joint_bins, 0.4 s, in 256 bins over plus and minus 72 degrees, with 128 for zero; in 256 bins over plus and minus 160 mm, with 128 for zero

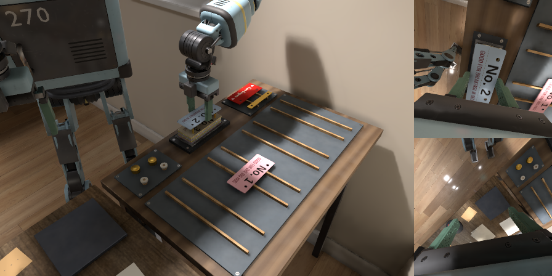R joints 98 27 -82 107 -94 96 -101, 425 -80 255, 0 0 -100, 0 100 0, 110. L joints 37 80 -63 139 52 -73 2, 229 333 73, 0 1 -100, 87 49 0, 57. Torso joints 487. Base. Camera 976 110 627, -73 24 -64, 32 95 -2

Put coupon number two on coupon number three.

128 128 128 128 128 128 128 255 127 127 127 127 126 129 128 119 128 128 128 128
